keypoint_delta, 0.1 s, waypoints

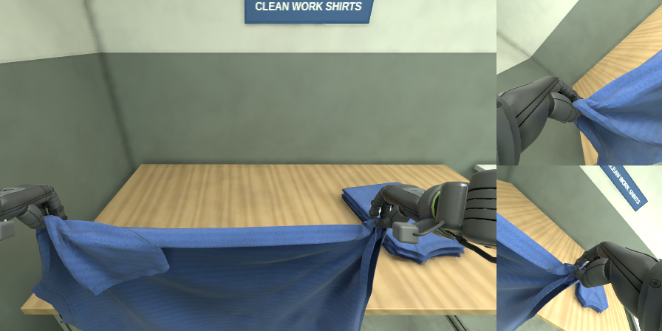R 231 286 306, 0 96 26, 0 -26 96, 0, tips 16 44 100, 19 55 107, 3 44 102, -10 44 102, -24 45 92. L -333 287 308, 0 97 26, 0 26 -97, 0, tips 13 -37 104, 19 -44 106, 3 -41 105, -10 -39 102, -23 -39 92. Base. Head 0 29. Camera 612, 0 48 88, 100 0 0

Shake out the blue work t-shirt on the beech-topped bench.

R500502500t503526480i496470486m501496497r500500500l500501500 L500502500500502496500500504t507462472i494528484m502513492r500500500l500500500 B499500500 E502505
